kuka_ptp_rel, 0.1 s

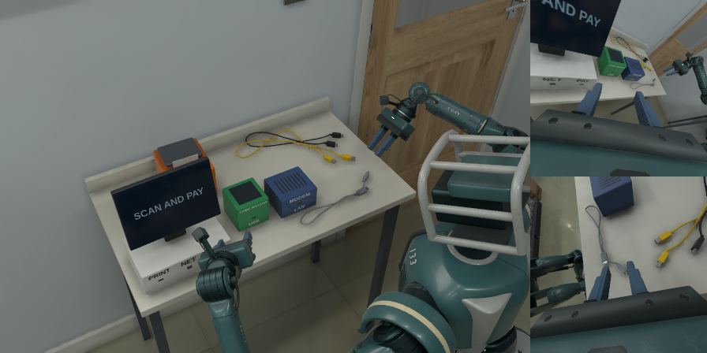R joints 45 80 -30 94 -59 83 -49, 445 -368 103, 23 65 -73, 90 -43 -10, 30. L joints 42 50 -1 111 -82 82 4, 477 236 214, 47 -77 -44, -69 -63 36, 57. Torso joints 255. Base. Camera -106 821 1182, 47 -56 -68, -78 -63 -2

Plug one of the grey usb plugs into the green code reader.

R: PTP_REL {A1 -2.36, A2 0.41, A3 0.52, A4 -2.35, A5 3.97, A6 -0.49, A7 -6.12}
L: PTP_REL {A1 1.21, A2 -0.82, A3 -1.58, A4 -0.59, A5 0.31, A6 0.40, A7 1.10}
L: GRIP(32.1)
